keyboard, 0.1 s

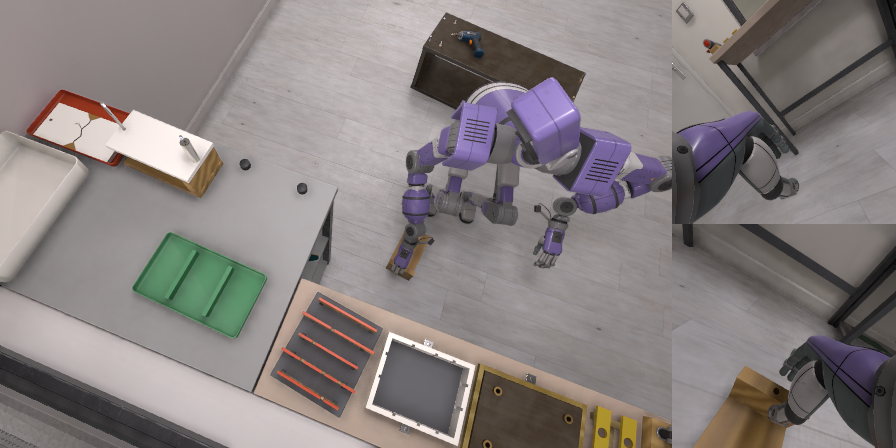R 356 1608 403, 8 100 -5, -49 0 -87, 47, tips 15 16 124, 21 78 126, 4 77 126, -13 79 122. L 827 1330 368, -7 94 -33, 22 34 91, 40, tips 15 -19 124, 21 -74 125, 4 -74 125, -12 -75 122. Base. Camera 1721, 3 94 35, 100 -3 0

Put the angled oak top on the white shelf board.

R> f1 s1 x1
